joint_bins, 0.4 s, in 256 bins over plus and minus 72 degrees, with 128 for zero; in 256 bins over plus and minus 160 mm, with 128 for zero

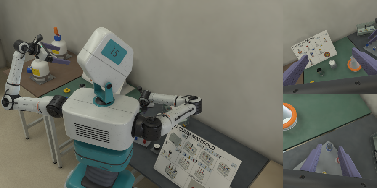R joints 85 31 -102 107 -125 57 56, 516 -31 122, 44 28 -86, 54 -84 0, 48. L joints 9 74 51 110 -74 92 -21, 410 414 506, 74 -43 -51, -59 -78 -20, 128. Torso joints 398. Base. Camera -985 -523 1416, 77 25 -59, 32 -95 2

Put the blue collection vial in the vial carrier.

123 122 125 116 126 122 126 95 128 128 128 128 128 128 128 255 129 128 128 128
